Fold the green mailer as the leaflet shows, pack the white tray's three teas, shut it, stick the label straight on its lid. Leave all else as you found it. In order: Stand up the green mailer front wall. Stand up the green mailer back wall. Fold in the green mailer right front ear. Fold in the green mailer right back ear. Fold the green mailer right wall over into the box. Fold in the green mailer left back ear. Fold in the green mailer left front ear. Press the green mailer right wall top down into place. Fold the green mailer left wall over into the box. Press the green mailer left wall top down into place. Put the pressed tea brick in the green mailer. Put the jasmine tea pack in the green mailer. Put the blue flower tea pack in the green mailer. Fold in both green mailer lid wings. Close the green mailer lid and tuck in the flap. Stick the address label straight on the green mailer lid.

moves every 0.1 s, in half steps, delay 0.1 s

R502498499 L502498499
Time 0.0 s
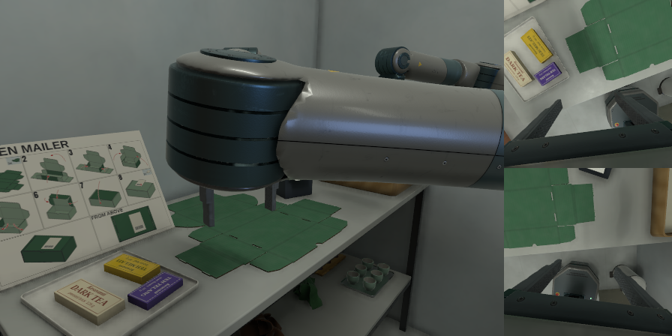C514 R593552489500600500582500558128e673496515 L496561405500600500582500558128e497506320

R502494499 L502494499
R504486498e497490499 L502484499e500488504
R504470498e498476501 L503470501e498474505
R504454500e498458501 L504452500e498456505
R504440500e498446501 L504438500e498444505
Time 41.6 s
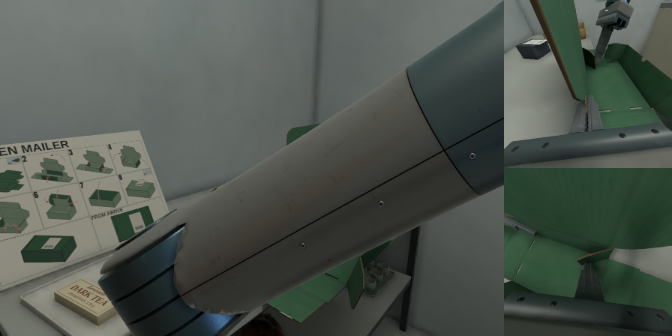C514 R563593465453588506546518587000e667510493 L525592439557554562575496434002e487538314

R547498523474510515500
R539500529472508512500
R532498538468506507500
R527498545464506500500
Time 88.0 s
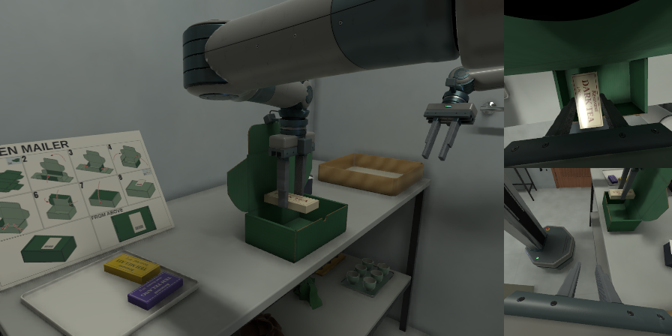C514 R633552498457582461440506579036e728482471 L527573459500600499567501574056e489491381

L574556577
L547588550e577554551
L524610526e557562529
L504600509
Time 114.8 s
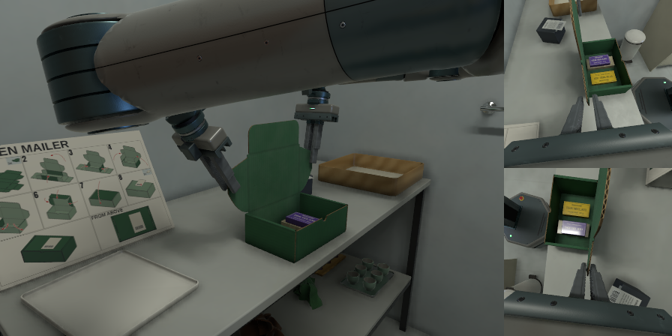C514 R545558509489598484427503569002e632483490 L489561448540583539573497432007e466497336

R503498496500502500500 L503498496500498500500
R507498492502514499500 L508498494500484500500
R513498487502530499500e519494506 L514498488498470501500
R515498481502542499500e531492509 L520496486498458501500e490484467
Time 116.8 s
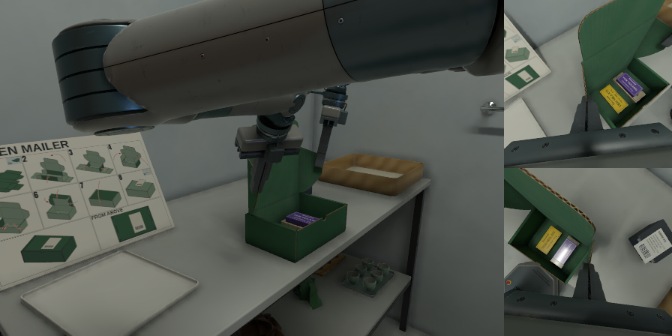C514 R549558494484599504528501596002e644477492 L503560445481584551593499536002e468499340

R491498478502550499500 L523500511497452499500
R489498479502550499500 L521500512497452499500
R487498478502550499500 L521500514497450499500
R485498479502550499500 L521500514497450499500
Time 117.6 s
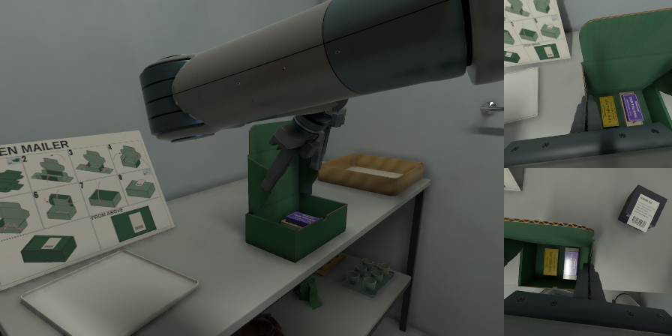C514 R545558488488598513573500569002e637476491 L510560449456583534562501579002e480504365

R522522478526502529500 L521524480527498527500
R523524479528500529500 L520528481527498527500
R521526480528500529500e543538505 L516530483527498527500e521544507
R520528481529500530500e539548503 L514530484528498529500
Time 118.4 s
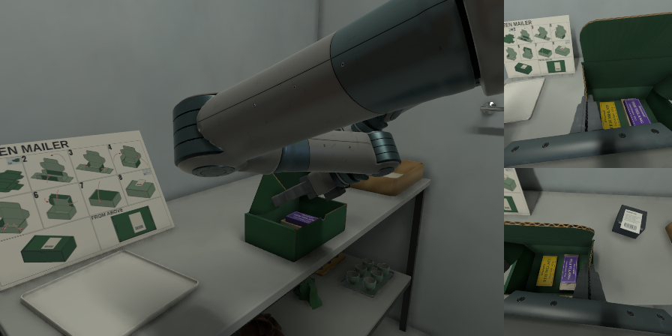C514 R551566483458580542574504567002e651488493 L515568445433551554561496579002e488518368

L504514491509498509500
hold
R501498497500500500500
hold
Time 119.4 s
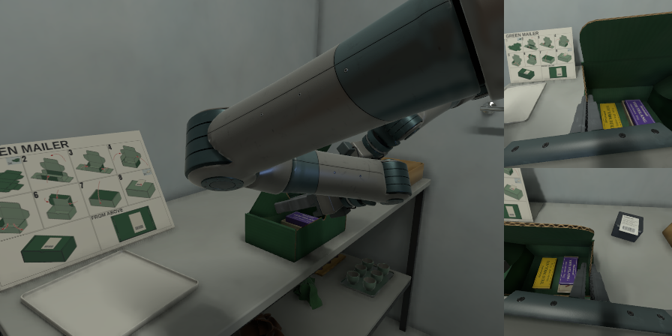C514 R552569481451573548574505568016e654495492 L516571444429539558562496578002e491522369

R532454470503494496500
R550436475505484493500 L496502493494508501500
R557440503504472485500e572426509
R546448533503462479500
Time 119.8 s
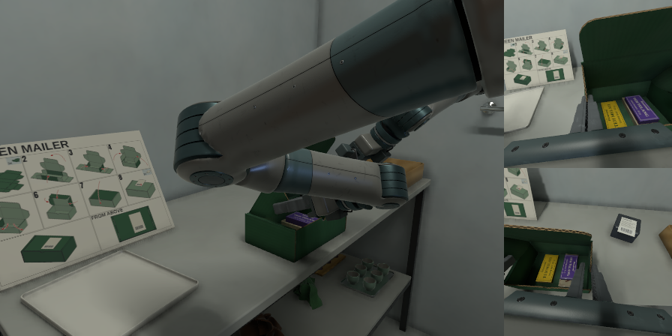C514 R557563478450573546570503571016e657491493 L515571443432539562567500574002e488520367

R527452549501456475500
R505446549501454475500
R484438544501454475500
R469432540501454475500
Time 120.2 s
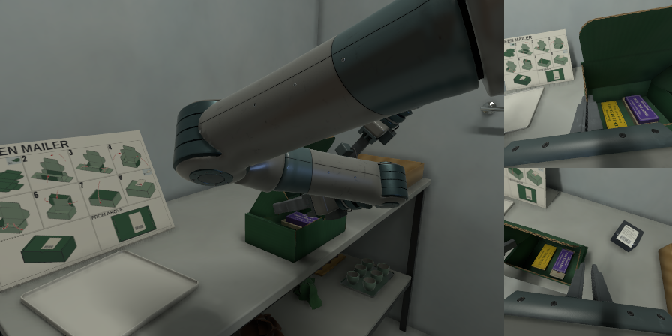C514 R561555486451579535551494586016e668477494 L515571443432539562568500574002e487519367

R461430538501454475500
R458428537502454477500e459410489
R458430532502454477500e456418488
R452436515502454477500e438436488
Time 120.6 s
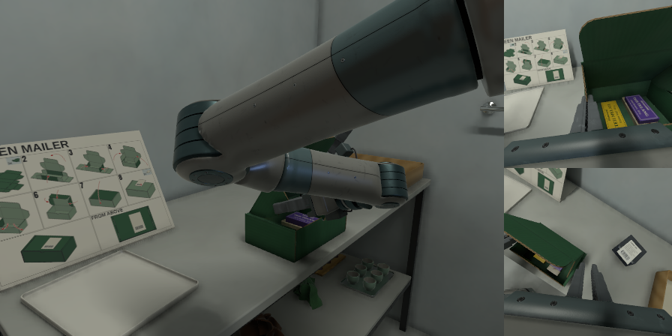C514 R556545493454586524527488596016e666462493 L515571443432539562568500574002e488519367

R445450489501454475500e425448488
R437462464501454475500
R433470451501454475500
R432474445503454474500
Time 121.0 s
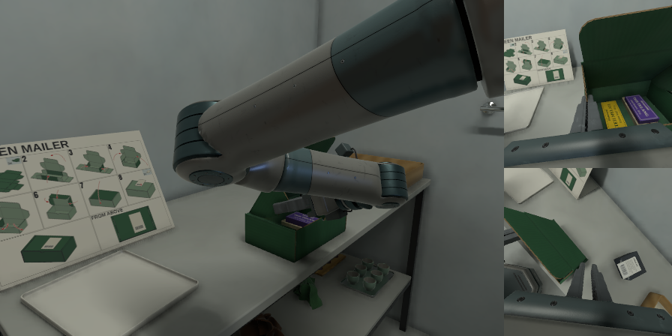C514 R547537492462591513500486599016e656453491 L515571443432539562568500574002e487519367

R432474445503454474500
R435478441504454476500
R437484437502454477500
R442490433502454477540e387498467
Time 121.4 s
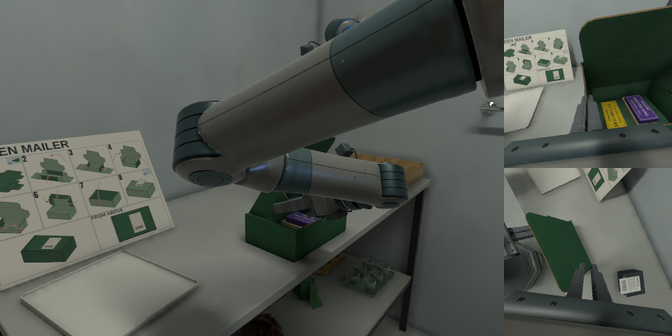C514 R536533483473596506473486595016e639449488 L515571443432539562568500574002e488519367

R444498429501454475540e387502463
R448504428501454475540e387504458
R449508425501454475517
R452508426501454475500
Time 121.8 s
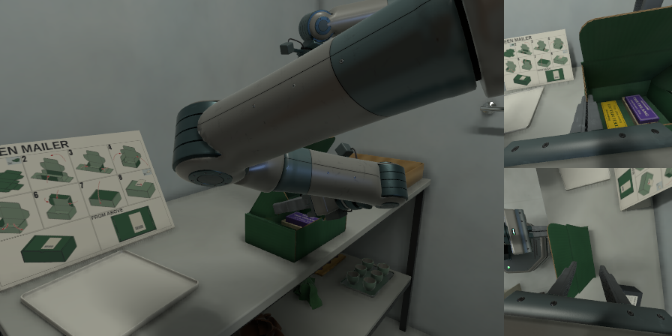C514 R527533472486599501448491585062e622449482 L515571443432539562568500574002e488519367

R451508424502454477500
R461506435502462481500
R475502459503476487500
R490500480
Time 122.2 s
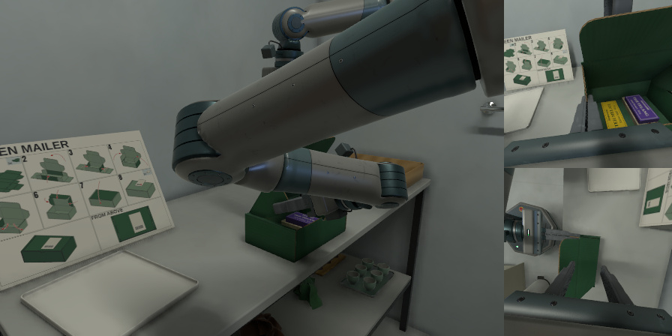C514 R519535461498600500428499570062e605451474 L515571443432539562568500573002e488519367

hold
hold
hold
R522516482
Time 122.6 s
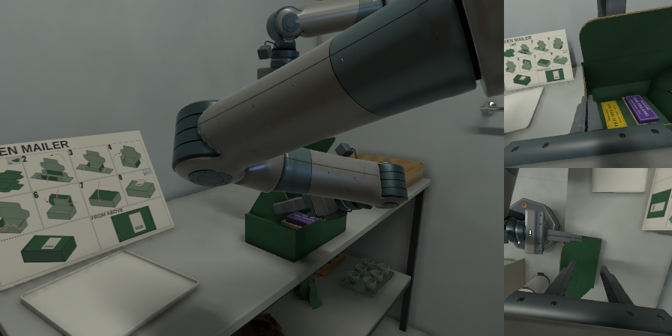C514 R519535460500600500426500568062e602452472 L515571443432539562568500574002e488519367

R540532469e521504514
R548550462e522512518
R542558468500498500500e513518513
R529564477
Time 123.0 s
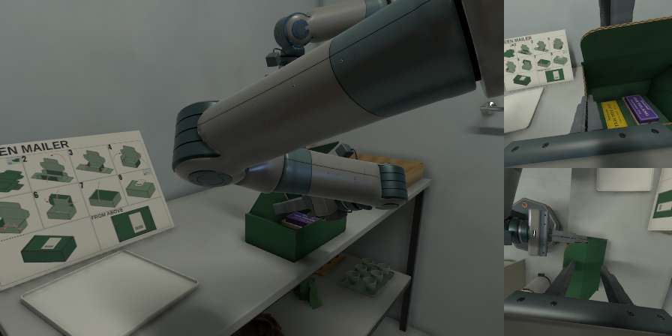C514 R524539455499600501427499568062e604452473 L515571442432539563568500573002e488519367

R518568487
R508564498
R498558505
R492550511500500500500
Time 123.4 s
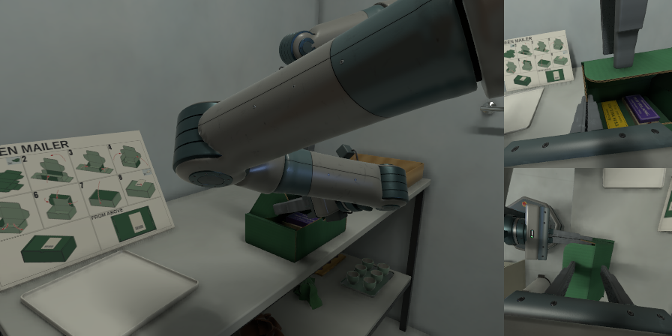C514 R526549453500600500426500567062e605456475 L516571442432539562568501573002e488520367

R489544514500500500487
R493534513
R496524509
R500516504503500501500
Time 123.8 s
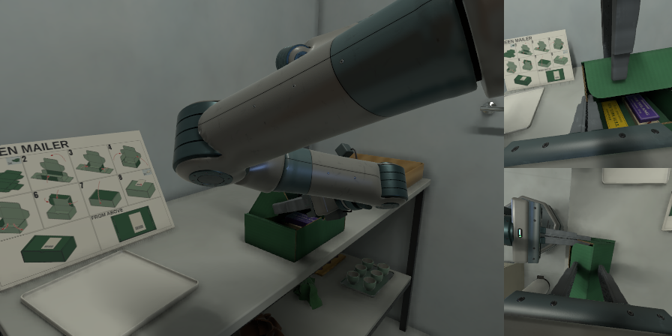C514 R525555455500600499426501567050e603461475 L515571443432539562568501574002e488519367

L501502497500500496513
R501508502503500501497
R500506500502500499509
R500504500500500500500
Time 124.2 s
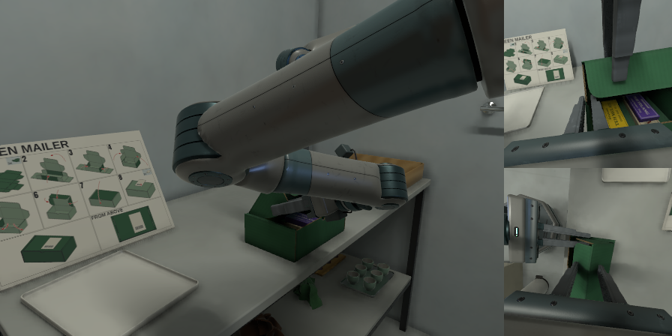C514 R524556455500600500426500567048e603462475 L515571442432540562568500574015e488520367

L504496498499500498500
L518488487492500493500
L535480471487502487500e495486503
L548474458482502482500
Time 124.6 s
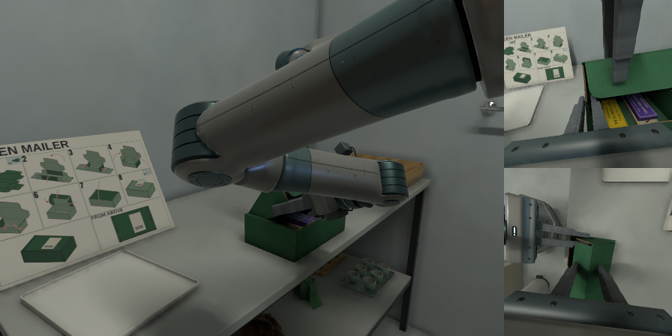C514 R524557455500600500426500567049e603462475 L516570441433543561568500574015e487519366

L546474453480504479500
L509482446483506471500
L465494448487510462500e420456390
L432508476491512455500e403440361
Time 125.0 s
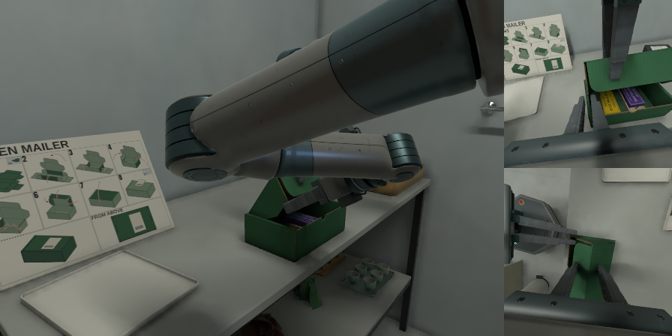C514 R524557455500600500426500567049e603462475 L521567434442557558569498572015e485517365

L420518511494514452485e415436361
L420524545494516452500e434438381
L420526563495516451500e452444403
L420526572495516451500
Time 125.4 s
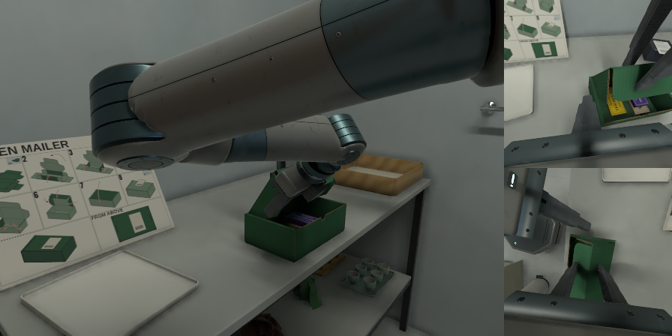C514 R524557455500600500426500567049e603462475 L509571435463572558572483567000e472508344

L418526573495514449500
L419526574495514449500
L420526576495514449500
L424524576497514450500e502490517
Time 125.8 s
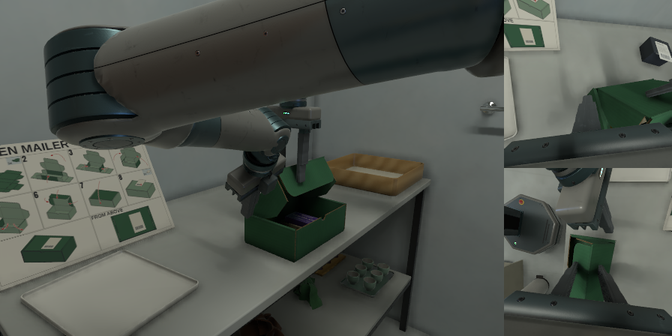C514 R524557455500600500426500567049e603462475 L496576446489582557570466563000e467501334

L434524578498514452500e514522538
L471524581499512453500e529556553
L514528582498512452500
L554532585496514453500
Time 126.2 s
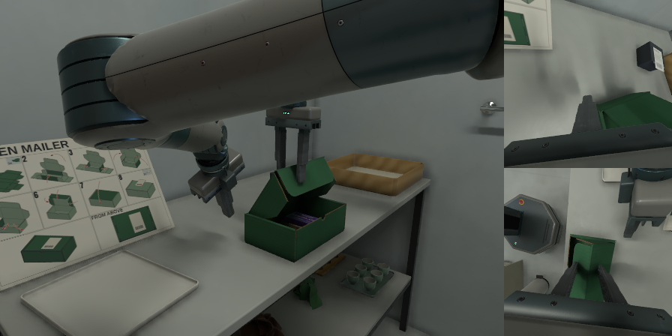C514 R524557455500600500426500567049e603462475 L486581459515582555563449558000e468502338

L573534582496514453500
L591530571497512459500
R503502501501500502508 L605528553498510470500
R504508500504500504500e500498500 L595518524500506482500
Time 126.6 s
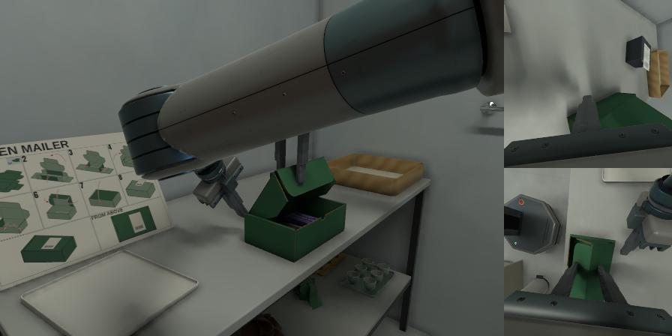C514 R524557455500600500426500567051e603462475 L497586472540577550553436556000e477513353

R505514497509500509500 L571510498
R512524492514500515500 L538500487
R516532487520502521500 L519498488
R519540484523502524500
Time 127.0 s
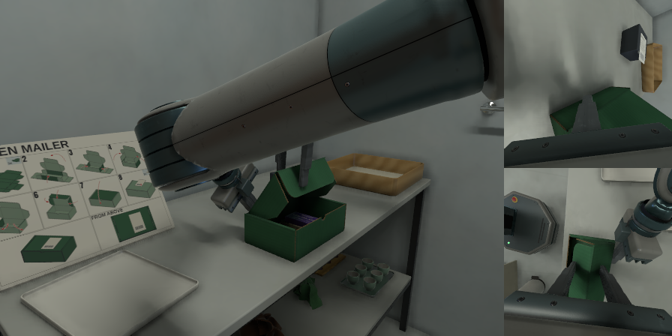C514 R525559454495600505426493567058e604461475 L508588473545574550550433554000e480518356

R521544483524500526500
R521546483522500525500
R519546484521500523500e498512501
R516542487517500521500
